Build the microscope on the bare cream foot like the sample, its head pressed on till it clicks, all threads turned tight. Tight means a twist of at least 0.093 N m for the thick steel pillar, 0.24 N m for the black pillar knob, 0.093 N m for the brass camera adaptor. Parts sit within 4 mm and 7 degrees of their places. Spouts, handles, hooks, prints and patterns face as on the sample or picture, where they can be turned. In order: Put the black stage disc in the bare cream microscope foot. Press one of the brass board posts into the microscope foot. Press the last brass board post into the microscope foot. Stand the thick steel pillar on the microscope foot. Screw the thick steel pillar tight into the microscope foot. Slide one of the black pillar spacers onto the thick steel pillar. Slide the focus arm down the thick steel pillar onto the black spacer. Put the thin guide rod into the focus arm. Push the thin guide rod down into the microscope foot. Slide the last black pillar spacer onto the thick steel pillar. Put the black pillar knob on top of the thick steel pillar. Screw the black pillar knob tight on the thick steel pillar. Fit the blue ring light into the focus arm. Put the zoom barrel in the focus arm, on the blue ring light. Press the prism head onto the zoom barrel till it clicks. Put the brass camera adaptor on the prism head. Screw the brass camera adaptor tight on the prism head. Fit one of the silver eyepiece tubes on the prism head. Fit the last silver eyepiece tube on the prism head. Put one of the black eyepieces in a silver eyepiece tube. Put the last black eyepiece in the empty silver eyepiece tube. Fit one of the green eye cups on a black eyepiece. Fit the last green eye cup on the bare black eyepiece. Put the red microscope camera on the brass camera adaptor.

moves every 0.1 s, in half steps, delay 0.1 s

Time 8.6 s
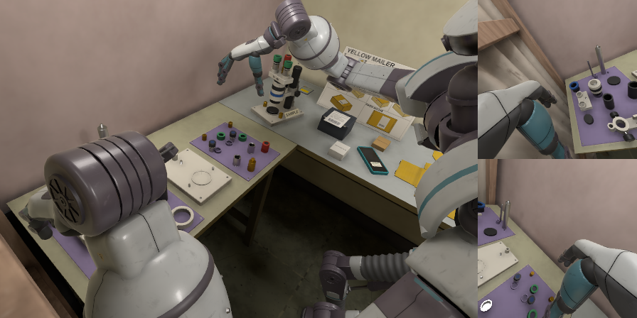C541 R513601462500600500407500536119t521486652i530630654m506630655e619600514 L450606315500600500593500463119t521513652i530370654m506370654e524639254

hold
R500496500e503490503 L500494500e500492494
R500482500e506468506 L500482500e501476485
R500466500e509448507 L500466500e503456478
R502452499501500502500e511436507 L502454499501500502500e504442475
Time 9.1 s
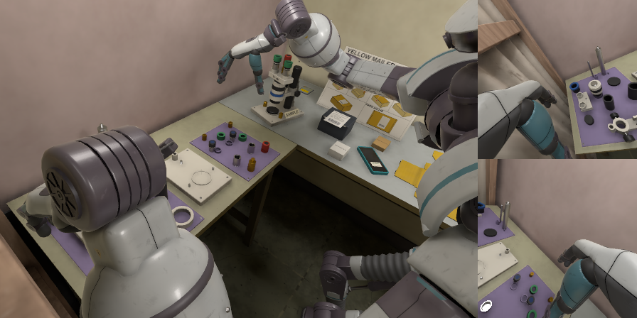C541 R513598462500600500407501536119t521486652i530630654m506630655e620594515 L449603315500600500593500463119t521513652i530370654m506370654e523634252

R502442499e506434504 L502442499e500436477
R500444500e505438502 L500444500e500438481
R498448501e504440501 L497448499e501440485
R498454501e508444499 L498456501e506446487
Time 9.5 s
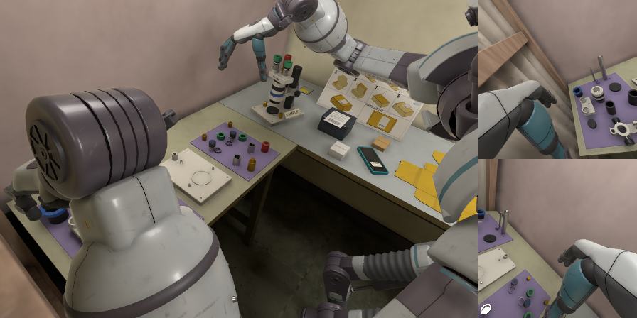C541 R513586462500600500407500536119t521486652i530630654m506630655e621580516 L450591315500600500593500463119t521513652i530370654m506370654e523621248

R500456500e511444500 L500454500e508446487
R499492498e498500501 L499504503
L498494501
hold
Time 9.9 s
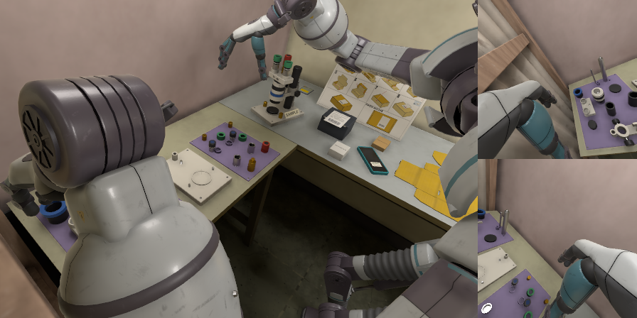C541 R513585462499600500407500536119t521486652i530630654m506630654e621579516 L450590315500600500593500463119t521513652i530370654m506370654e523620248

hold
hold
hold
Le495516527
Le493530551
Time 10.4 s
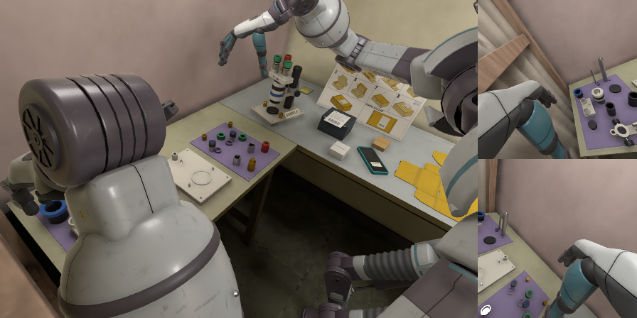C541 R513585462500600500407500536119t521486652i530630654m506630654e621579516 L450590315500600500593500463119t521513652i530370654m506370654e523621250

Le491534560
Le491528558
Le492522549
hold
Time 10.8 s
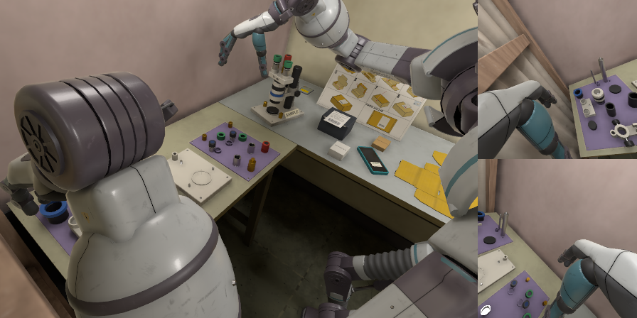C541 R513585462500600500407500536119t521486652i530630654m506630654e621579516 L449590315500600501593501463119t521513652i530370654m506370654e522628262

hold
hold
L510512518507502508500e526512476
L520524538515502518500e556522449
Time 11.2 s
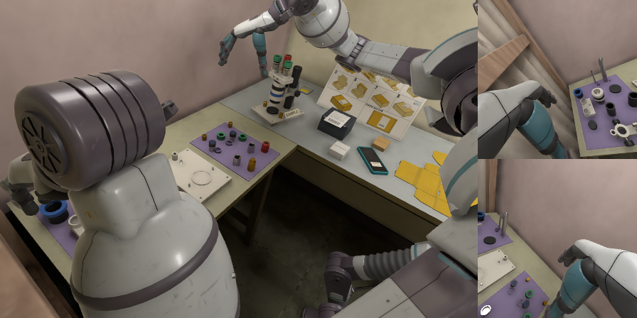C541 R513585462500600500407500536119t521486652i530630654m506630654e621579516 L449590315499600501593501463119t521514652i530370654m506370654e523629261

L533538556520504527500e579544453
L538544567524504527500e590570490
L544554578526504527500e600590526
L546556582527504522500
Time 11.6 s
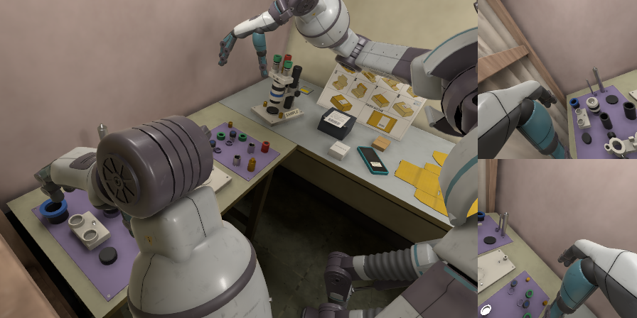C541 R513585462500600500407500536119t521486652i530630654m506630654e621579516 L456598328482597516590523463119t521514652i530370654m506370654e541641257

L551560584526506519500
L554560581524506513500
L557560578522506507500
L560558574520506503500
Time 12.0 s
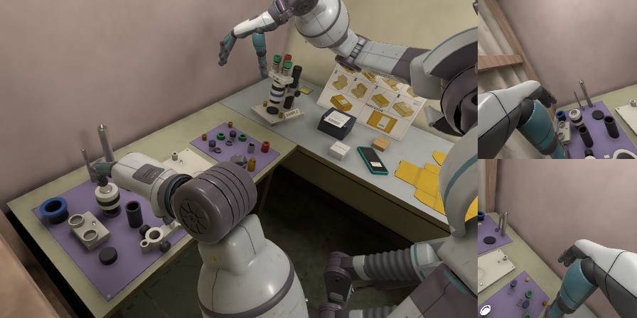C541 R513585462500600500407500536119t521486652i530630654m506630654e621579516 L467610345473590534585539465119t521514652i530370654m506370654e563656265

L562558569517508500500
L567558565515510499500e597536536
L572558561513510495500e597528529
L576556558513510493500e596520521
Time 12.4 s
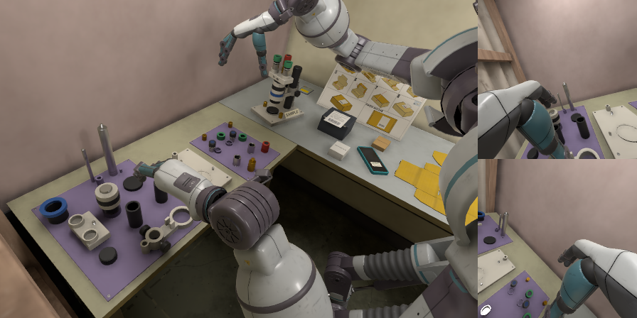C541 R513585462500600500407500536119t521486652i530630654m506630654e621579516 L481622359475586545583543465119t521514652i530370654m506370654e584664272

L578554553513510493500e595512511
L580554548513512493500e597508504
L585554544513512493500
L589552541511512494500
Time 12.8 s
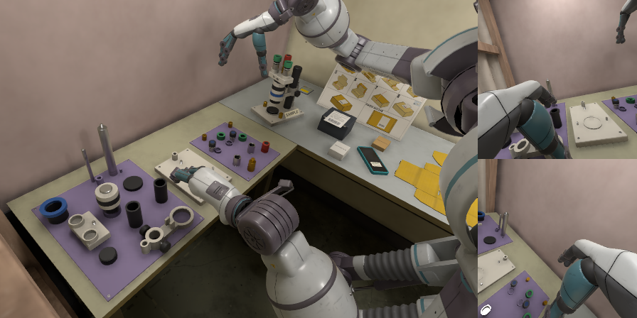C541 R513585462500600500407500536119t521486652i530630654m506630654e621579516 L498633370483582554583542463119t521514652i530370654m506370654e604666273

L590552538511512494500
L589550537511512496500
L583548532512510498500
L578542528510508499500
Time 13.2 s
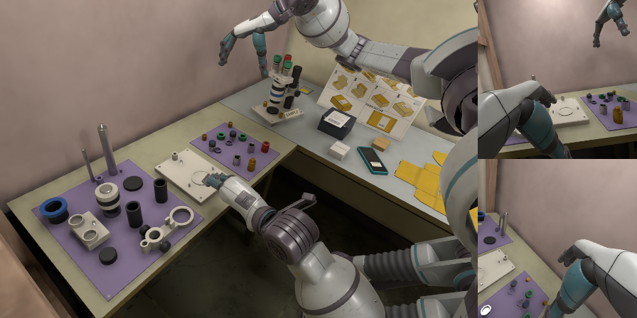C541 R513585462500600500407500536119t521486652i530630654m506630654e621579516 L517643378490578561581542459119t521514652i530370654m506370654e625663268

L565536522510506499500
L553528518508504499500
L536520513506504500500
L524512508504502501500
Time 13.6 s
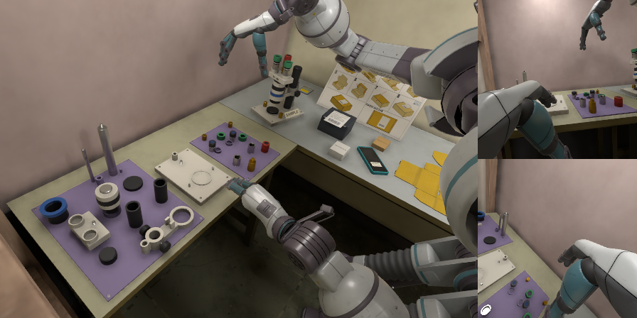C541 R513585462500600500407500536119t521486652i530630654m506630654e621579516 L531650382492574567580545459119t521514652i530370654m506370654e638659264

L511508502
hold
hold
hold
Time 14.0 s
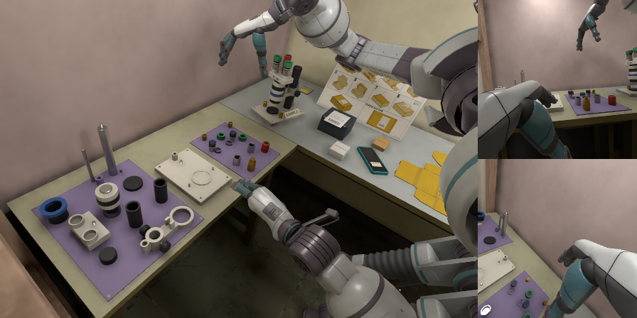C541 R513585462500600500407500536119t521486652i530630654m506630654e621579516 L533651383492573568579546460119t521514652i530370654m506370654e639658263

B500501500
B499505499
B498511499
B498517499
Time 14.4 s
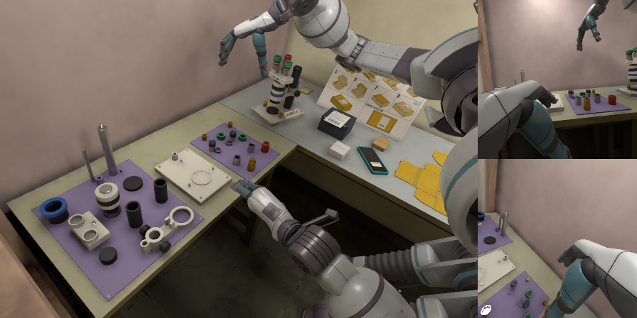C541 R513585461500600500407500536119t521486652i530630654m506630654e621579514 L532651381493574567579545459119t521514652i530370654m506370654e638658261

B497522498
L499500498 B497527497
R499500498 B496531497
B496534497
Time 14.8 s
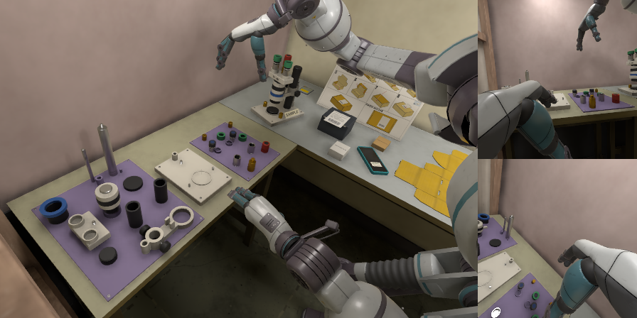C541 R511585451500600500407500537119t521486652i530630654m506630654e620579503 L530651371493573568579545459119t521514652i530370654m506370654e635658251

B495536497
B495537497
B495537497
B496537497
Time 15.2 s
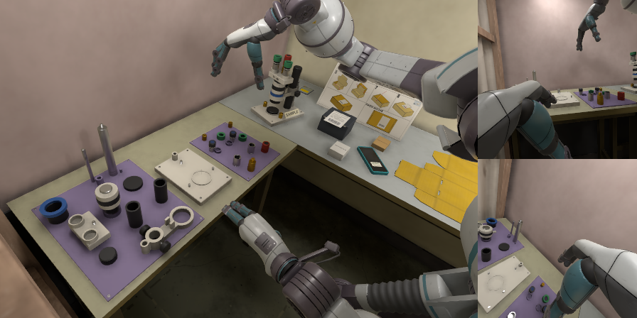C541 R508585435500600500408500538119t521486652i530630654m506630654e617579488 L526651355494573568579545458119t521514652i530370654m506370654e631658236

B496535497
B496532497
B496529497
B497525497
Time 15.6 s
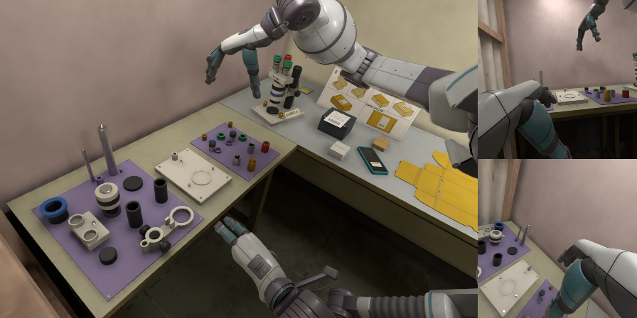C541 R505585424500600500408500539119t521486652i530630654m506630654e615579475 L523651345494573568578545458119t521514652i530370654m506370654e626658223

B497520498
B498515499
B499509500
hold
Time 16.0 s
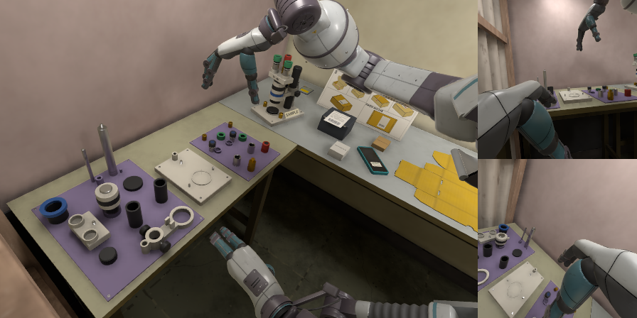C541 R504585418500600500408500539119t521486652i530630654m506630654e614579469 L521651338495573568578545457119t521514652i530370654m506370654e624658216

hold
hold
R500500500
R498500494498500501500
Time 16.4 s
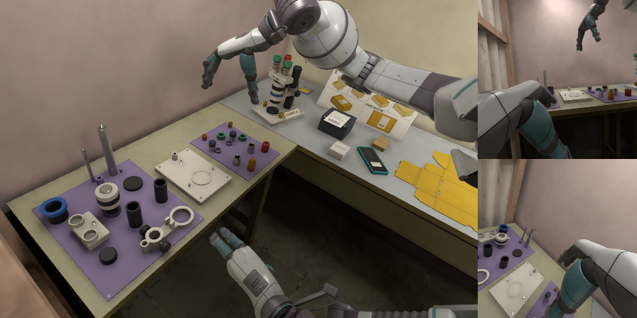C541 R504585418500600500408500539119t521486652i530630654m506630654e614579469 L521651339494573568578545457119t521514652i530370654m506370654e624658216

R496502489494500500500
R495506485489500500500e500500500
R493508479485500501500
R490508472481500500500e500502500
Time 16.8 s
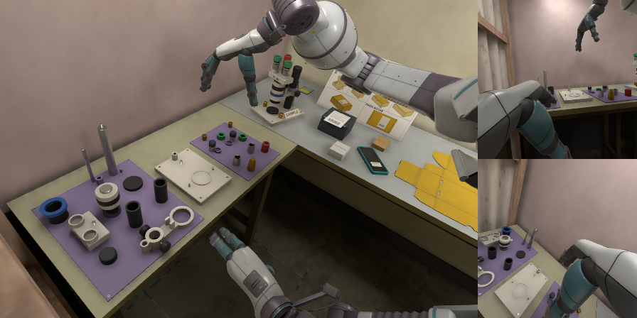C541 R503586415499600493408502539119t521486652i530630654m506630654e613580468 L521651339494573568578545457119t521514652i530370654m506370654e624658216

R487510462475500500500e500502500
R487508456471500502500e502502499
R487508451466502501500e502506499
R486506448460502499500e502506499
